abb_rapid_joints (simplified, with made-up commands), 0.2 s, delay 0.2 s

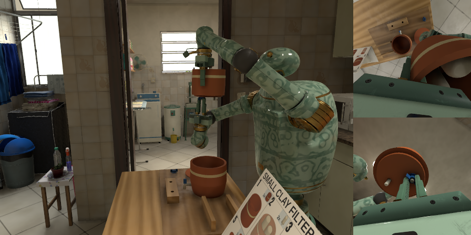R joints 74 36 -94 107 16 129 112, 412 -143 403, -5 0 100, 79 -61 4, 17. L joints 139 -7 -83 56 -120 149 -19, 419 -59 492, 3 4 -100, -49 -87 -5, 10. Torso joints 301. Base. Camera 635 1065 540, -8 -98 -18, -100 8 -2
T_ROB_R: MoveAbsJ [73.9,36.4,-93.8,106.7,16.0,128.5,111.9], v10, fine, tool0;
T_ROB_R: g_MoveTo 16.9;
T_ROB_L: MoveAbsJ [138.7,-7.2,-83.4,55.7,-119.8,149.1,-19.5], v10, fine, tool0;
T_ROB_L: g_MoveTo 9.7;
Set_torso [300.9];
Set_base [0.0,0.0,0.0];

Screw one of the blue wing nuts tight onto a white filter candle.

T_ROB_R: MoveAbsJ [82.2,35.7,-104.7,106.5,11.9,140.1,144.0], v300, fine, tool0;
T_ROB_R: g_MoveTo 0.0;
T_ROB_L: MoveAbsJ [138.1,-6.5,-81.3,55.2,-119.3,148.6,-18.4], v50, fine, tool0;
T_ROB_L: g_MoveTo 0.0;
